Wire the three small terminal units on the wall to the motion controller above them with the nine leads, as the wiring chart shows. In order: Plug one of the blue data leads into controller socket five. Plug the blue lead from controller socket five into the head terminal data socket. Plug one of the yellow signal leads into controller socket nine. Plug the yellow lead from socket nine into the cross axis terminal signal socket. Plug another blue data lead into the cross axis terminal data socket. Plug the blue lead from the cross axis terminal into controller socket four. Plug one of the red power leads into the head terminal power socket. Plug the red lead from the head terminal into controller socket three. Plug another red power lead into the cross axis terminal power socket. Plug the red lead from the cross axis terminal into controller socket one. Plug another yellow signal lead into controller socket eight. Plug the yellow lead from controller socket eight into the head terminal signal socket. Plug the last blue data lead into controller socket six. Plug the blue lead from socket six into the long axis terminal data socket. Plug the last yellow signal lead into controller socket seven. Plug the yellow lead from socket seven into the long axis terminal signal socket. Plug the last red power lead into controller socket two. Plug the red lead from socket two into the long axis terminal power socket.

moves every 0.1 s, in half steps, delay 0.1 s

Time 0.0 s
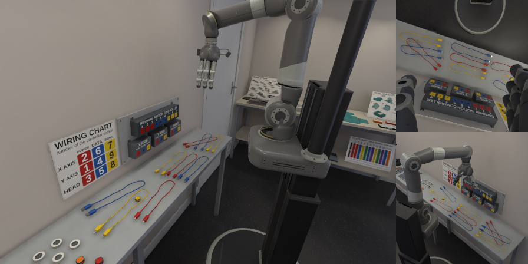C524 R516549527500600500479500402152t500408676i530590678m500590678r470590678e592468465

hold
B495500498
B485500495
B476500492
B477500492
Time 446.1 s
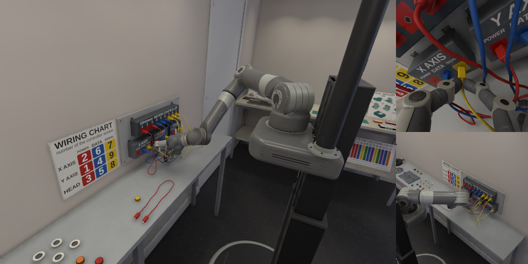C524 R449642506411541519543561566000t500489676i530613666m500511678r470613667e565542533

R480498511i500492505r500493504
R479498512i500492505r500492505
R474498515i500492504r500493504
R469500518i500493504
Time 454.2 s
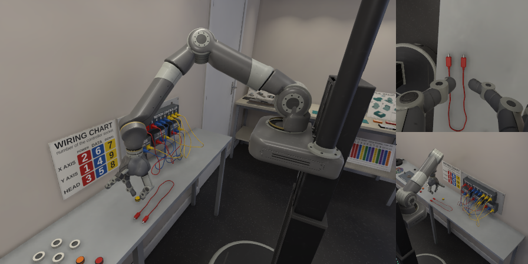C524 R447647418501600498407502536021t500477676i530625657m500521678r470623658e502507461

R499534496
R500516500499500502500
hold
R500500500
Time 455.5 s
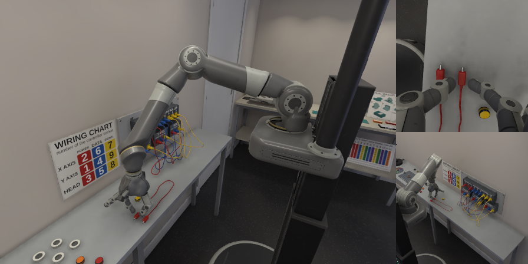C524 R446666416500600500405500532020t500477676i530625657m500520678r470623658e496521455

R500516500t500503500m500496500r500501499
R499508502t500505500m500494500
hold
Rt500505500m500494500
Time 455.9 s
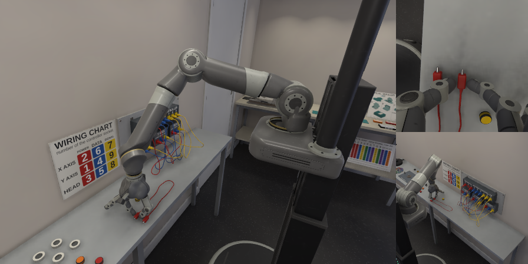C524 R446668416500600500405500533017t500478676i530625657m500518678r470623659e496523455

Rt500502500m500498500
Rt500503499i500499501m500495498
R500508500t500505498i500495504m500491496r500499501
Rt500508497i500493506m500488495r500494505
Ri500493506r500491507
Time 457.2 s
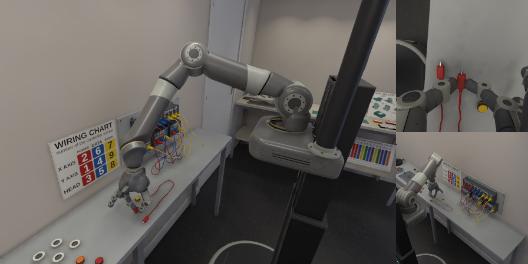C524 R446659417499600498406500534010t500481675i530605672m500514678r470603673e497518457

R500434548460520500500i500495502r500496502e550472620
R501440557453526502500i500495502r500495502e561486632
R501446559450528505500i500495502e571500635
R501448557450530507500e579510629
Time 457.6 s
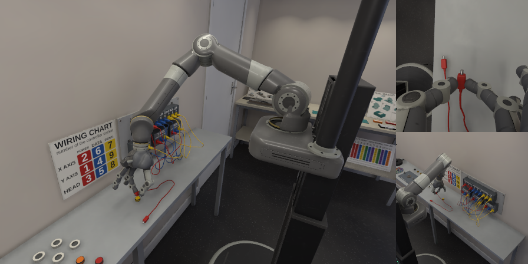C524 R446645427494595469413510548010t500481675i530598675m500514678r470597675e508510481

R505448558451536508500i500497501r500498501e588514622
R507448557455542509500e595514611
R514450550464548510500e601510599
R522452544471552506500e600504582
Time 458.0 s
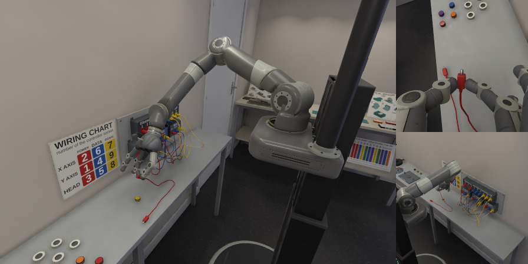C524 R447633438475579445428523566010t500481675i530594676m500514678r470595676e527511506

R526456537476554503500e592492560
R528460532481556500500e580480540
R529462528485556500500
R528464525487556500500
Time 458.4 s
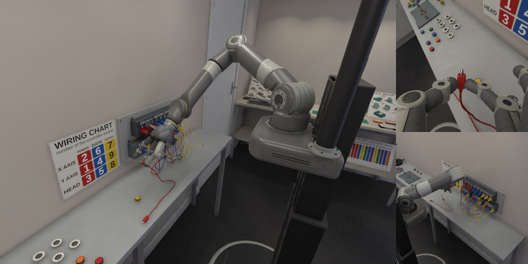C524 R451624446453571448455532583010t500481675i530594676m500514678r470594676e547508518

R521462526494556505500
R514460528502556507500e523454486
R504462526515552507500e485434453
R492462525529548507500e450424424
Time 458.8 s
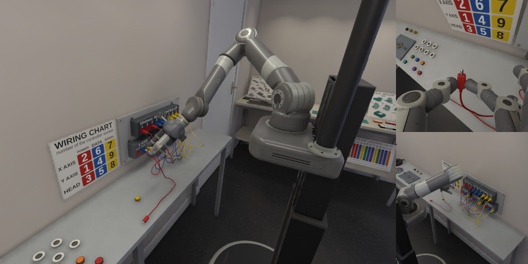C524 R456614454431568474498534594010t500481675i530594676m500514678r470594677e557500519

R483466522538542506500
R477470520541536502500
R474470521542532499500
R473468521544530495500
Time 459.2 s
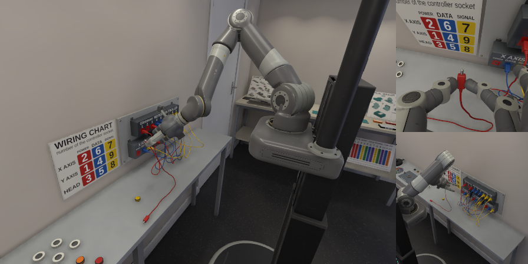C524 R453608459427567510524511596010t500481675i530594676m500514678r470594677e544484500

R474462523541530490500
R478456531534528479500e474464410
R484450539528526471500e493464422
R490446545515520465500
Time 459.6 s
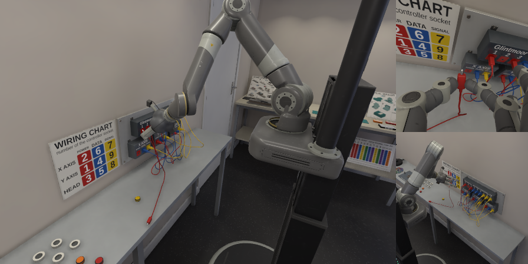C524 R449598468442566547545478587010t500481675i530594676m500514678r470594677e534475478

R492446546502512461500
R483452549493510462500
R461466557491508468500
R442482557493506475500
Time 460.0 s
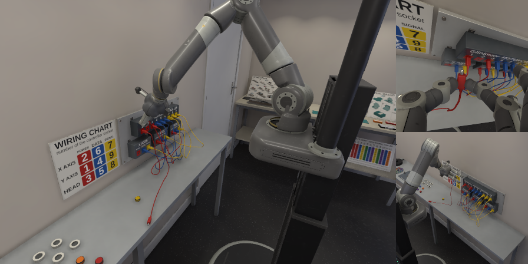C524 R448589477464577553546465582010t500481675i530594676m500514678r470594677e538469472

R436500545496502486500
R439510535499500496500e463544526
R445510529e464542520
R453510523
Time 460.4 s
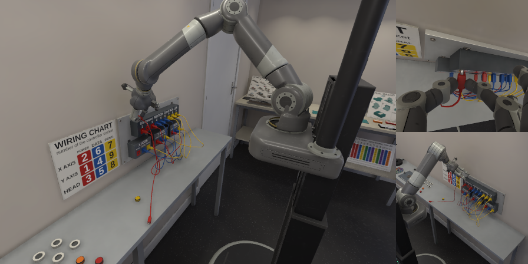C524 R434588489476583551543462582010t500481675i530594676m500514678r470594677e532477479

R466508515
R481504509
R492500504
R500500500500500500500
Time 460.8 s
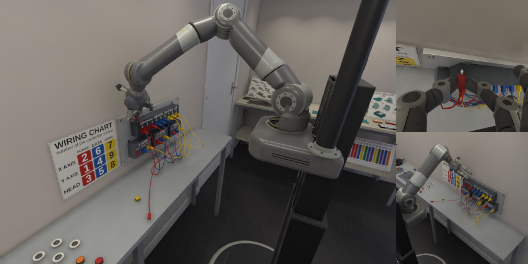C524 R428590492476583551543462582010t500481675i530594676m500514678r470594677e527483481

R500500500
hold
hold
hold
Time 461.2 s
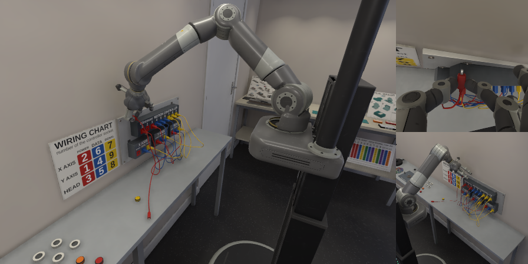C524 R428590492476583551543462582010t500481675i530594676m500514678r470594677e527483481

hold
hold
hold
hold
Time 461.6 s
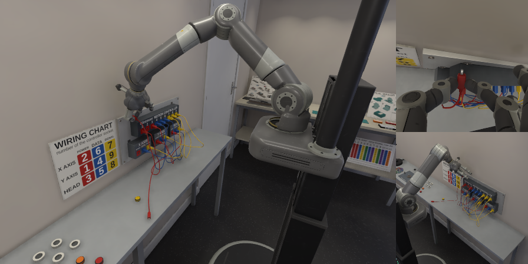C524 R428590492476583551543462582010t500481675i530594676m500514678r470594677e527483481

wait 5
R499510504499498502500
R498518508499496502500
R500516508t500506498m500490497
R500510506500498500500m500491497
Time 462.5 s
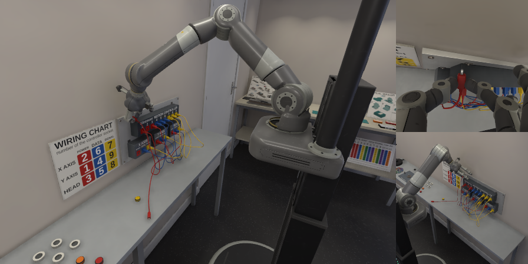C524 R427592493474583550542463583010t500481675i530594676m500514678r470594677e526484482

R499506504
R496504505
R496506505
R496506505t500505498
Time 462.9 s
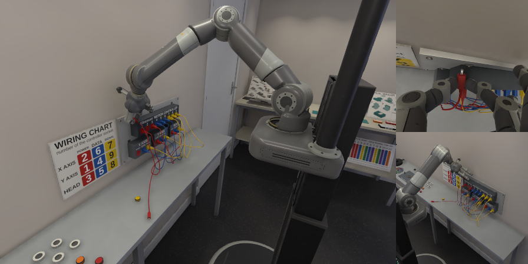C524 R427593494474582550541463583010t500481675i530594676m500515678r470594677e526485483

R498508506503498505500
R501508504507496513500
R503506503510492522500
R504504501514486529500e515482498
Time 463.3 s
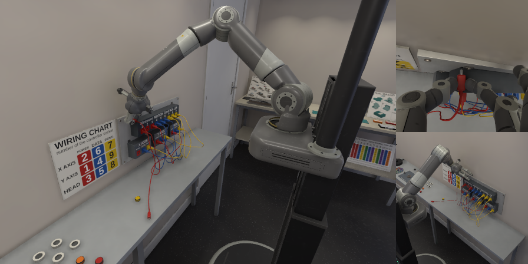C524 R426595495471581551542463583010t500481675i530594676m500514678r470594677e526485482

R506506502517484533500
R505510504516484534500
R504510501516484536500
R504510501518484537500e494526525
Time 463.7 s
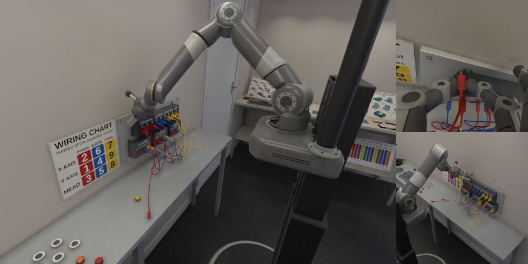C524 R427596496447564556542462583010t500481675i530594676m500514678r470594677e529482482

R504510501518484535500e487540536
R502510501515484534500
R502506501508490521500
hold
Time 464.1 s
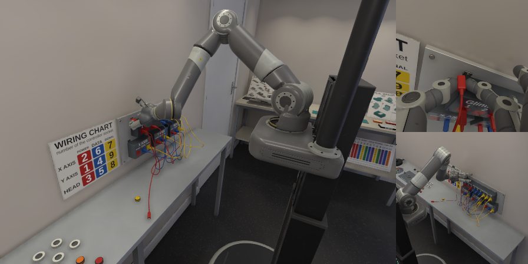C524 R427597496426540555541463583010t500481675i530594676m500515678r470594677e527489488

R500500500501500503500
hold
hold
hold
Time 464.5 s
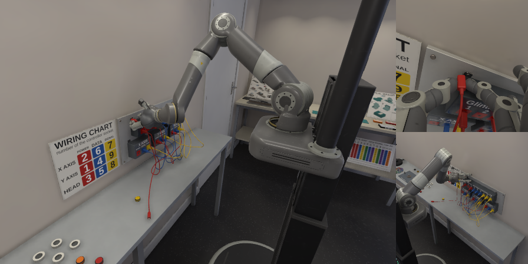C524 R427597496424537554541463583010t500481675i530594676m500514678r470594677e526490489

hold
hold
R509494497
R522486490502500501500t500512495i500506498m500481491r500506497
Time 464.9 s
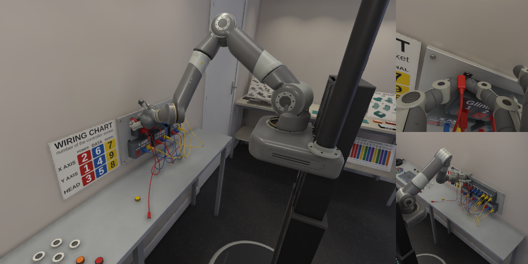C524 R427597496424537554542463583010t500481675i530594676m500514678r470594677e526490489

R540482485507500498500t500522490i500507497m500466481r500507496
R557482486515502492500t500530485i500504498m500456472r500504498
R571498493528504486500i500499501r500499500
R579514504538506478500i500496502m500457472r500496502
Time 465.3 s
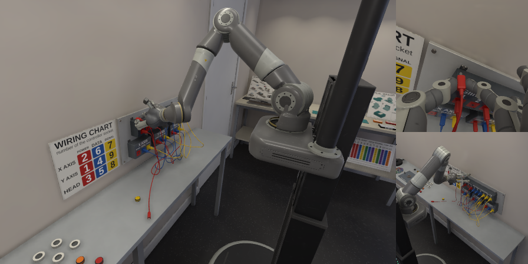C524 R434594493425536555541459582009t500482675i530600674m500513677r470599674e528485486

R570526511545508476500i500496502e460526473
R555536519547510477500r500497502e444548476
R531550528544510478500e434568477
R508556534542510480500e433580481
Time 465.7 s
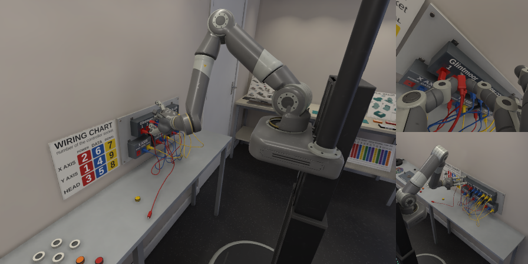C524 R451599495434528570534428561008t500482675i530596676m500513677r470596676e521489480

R489556534534508484500e443580487
R479552533525506487500e458572493
R478538524513506493500
R481522513
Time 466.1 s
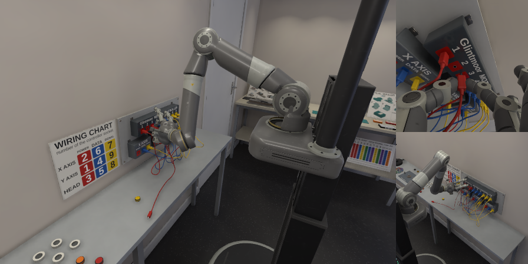C524 R450610503441517579526411538008t500482675i530596676m500513677r470595676e509506478

R491510503500500500500
R497502501
hold
hold
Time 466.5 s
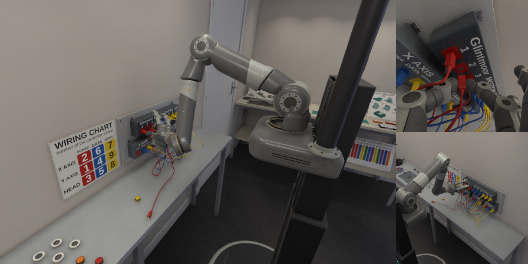C524 R448613505442516580525410536008t500482675i530596676m500513677r470595676e507510478

hold
hold
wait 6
R497500501
R494500505500502500500
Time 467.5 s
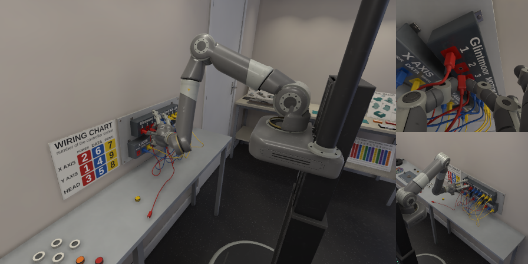C524 R448613505442516580525410536008t500482675i530596676m500513677r470595676e507510478

R492502506501504498500
R490502505
R490500505500502500500
R490500505
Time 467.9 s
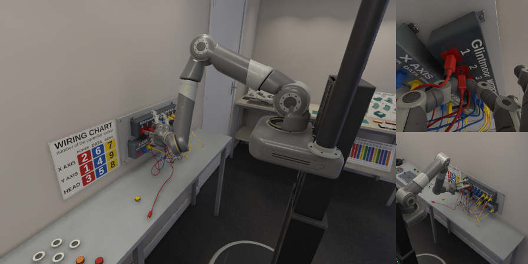C524 R446614506443516581525410536008t500482675i530596676m500513677r470595676e507510478

R490500505
R490500505
R487500507
R485500508
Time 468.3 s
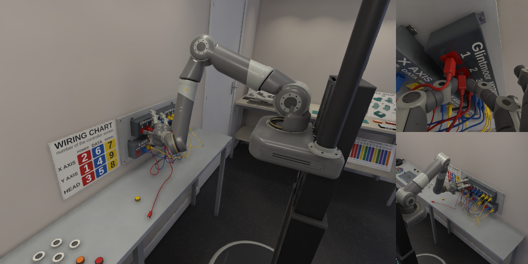C524 R444614507444516581526410536008t500483675i530596676m500514677r470595676e507510478

R482500509
R480500511
R477500512
R477500514
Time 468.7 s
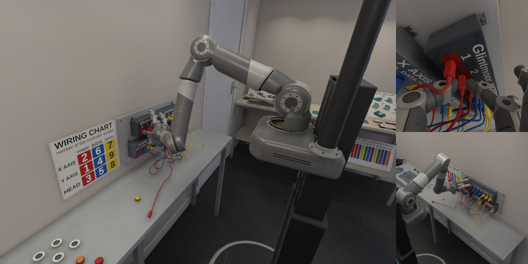C524 R443614507444516581526410536008t500483674i530596676m500514677r470595676e507511478

R497502501500500500500
R497500501
hold
hold
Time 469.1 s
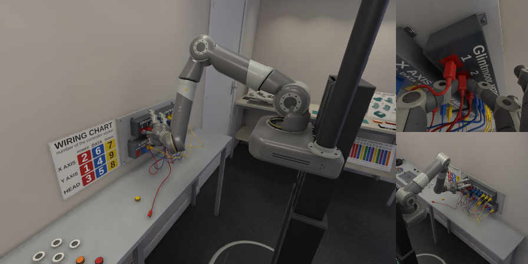C524 R443614507444516581526410536008t500483674i530596676m500514677r470595676e506511477

hold
hold
hold
hold
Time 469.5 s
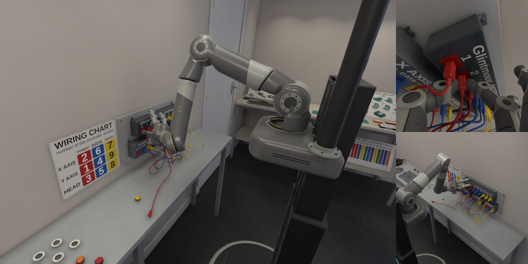C524 R443614507444516581526410536008t500483674i530596676m500514677r470595676e506511477

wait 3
R497500501
Ri500499500
Rt500521490i500507497m500466481r500507496
Rt500507497i500519489m500487494r500517491
Rt500497501i500522487m500503500r500528482
Rt500496502i500520486m500505501r500523484
Rt500496502i500514489r500512491
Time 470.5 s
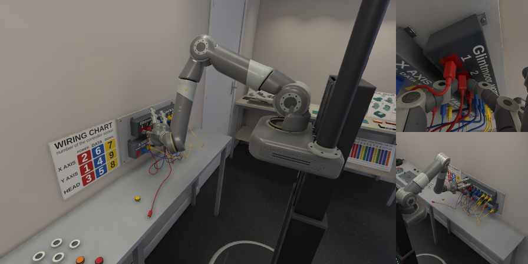C524 R443614507444516581526410536010t500482674i530611668m500515677r470611668e506511477

R500498500t500496502m500503501r500505495
R509494492m500501500
R522490482t500496501
R541484469494502500500
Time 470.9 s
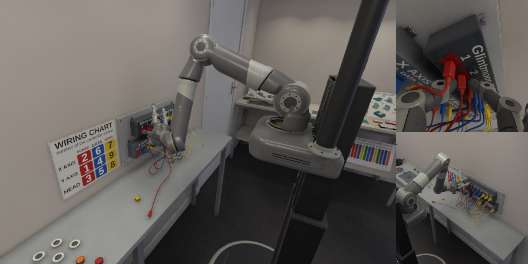C524 R444613507444516581525410536018t500478676i530624657m500519678r470623658e507510477

R559476460485506500500t500497500m500501500e518456491
R573470454477510499500t500499500e530438492
R583468450471514497500t500500499m500502500e542426494
R577472440466512494500t500501499e551422497
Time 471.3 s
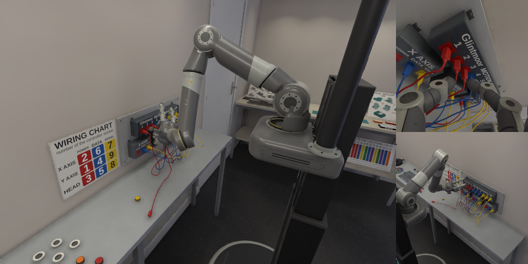C524 R456609498447525581527414544021t500476677i530624657m500520678r470624657e511500475

R563480434463508491500e556424503
R538492430462502486500e556438509
R518502430464496482500e553452517
R509504430465492479500e550462522
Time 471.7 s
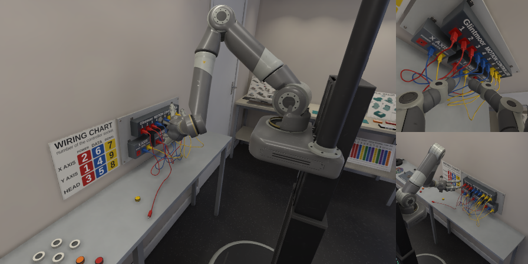C524 R469605485453546575526426562021t500477676i530624657m500521678r470625657e522484475

R509506430466488475500e547468525
R507512431468482473500e540482531
R501518435470476474500e534496538
R494524437474468475500e526510546
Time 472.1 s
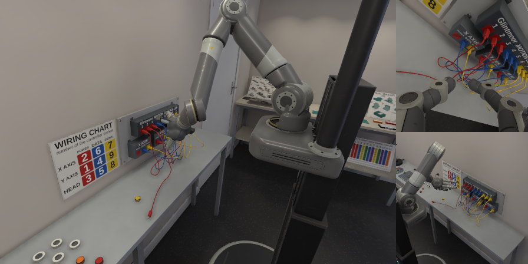C524 R471607467458573554507443582021t500477676i530624657m500521678r470625657e531478480

R491532441477462478500
R488538446479456479500
R484542449483452480500
R483544448485450481500e490556551
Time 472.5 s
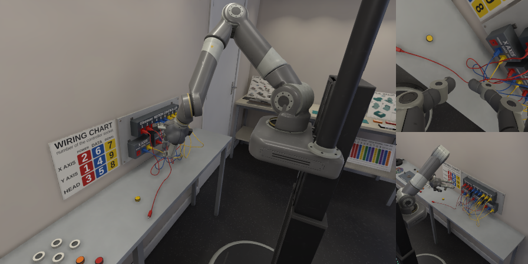C524 R470614454461587530474458587022t500477676i530624657m500521678r470625657e534482489

R482546450487448481500e485560548
R482546450489448480500e477560533
R481546448492450479500e468564522
R479546445494450477500e459566510
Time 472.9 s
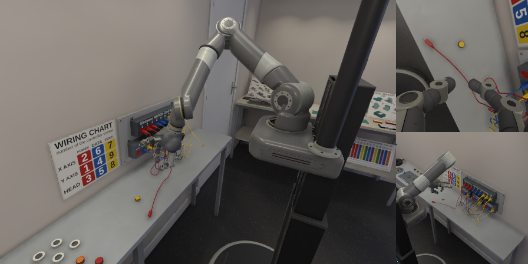C524 R466624442468594508437472572022t500477676i530624657m500521678r470625657e530494498

R481544448499448477500e454570500
R481544448501448477500
R481546446502448480500
R481552448506450481500
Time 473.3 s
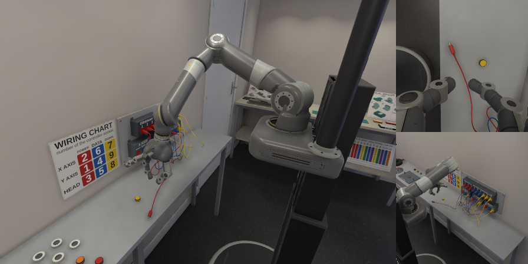C524 R462635430485599497410488542022t500477676i530624657m500521678r470625657e519510497

R484558451507454483500
R490562465506468487500
R495562482504482493500e472560477
R498546493e485544489
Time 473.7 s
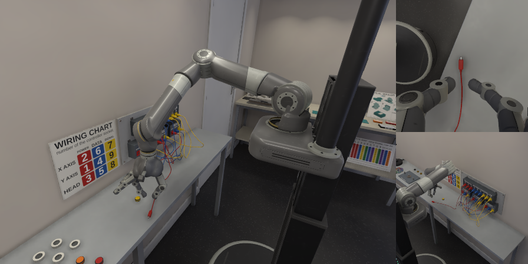C524 R458648420500600499400500509022t500477676i530624657m500521678r470625657e507525488

R501530498499498502500e495520496
R500514500e498510499
hold
hold
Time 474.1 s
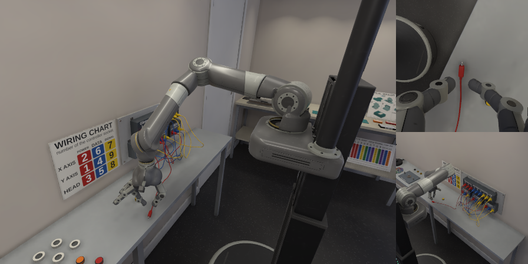C524 R458656419500600500400501506022t500477676i530624657m500521678r470625657e505532487

hold
R502516501
R504534501
R504542499
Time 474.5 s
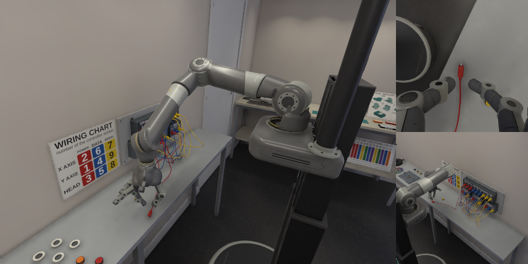C524 R458656419500600500400500506022t500477676i530624657m500521678r470625657e505533487

R503542499
R502536501
R503528499
R500518500
